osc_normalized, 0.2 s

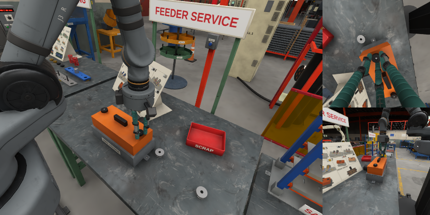R 438 42 955, 0 0 -100, -89 -46 0, 28. Base. Camera 178 -286 1385, 60 53 -60, 70 -71 7

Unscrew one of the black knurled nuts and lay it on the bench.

[-0.003, 0.000, 0.001, -0.004, 0.004, 0.512, 0.70, 0.000, 0.000, 0.000]
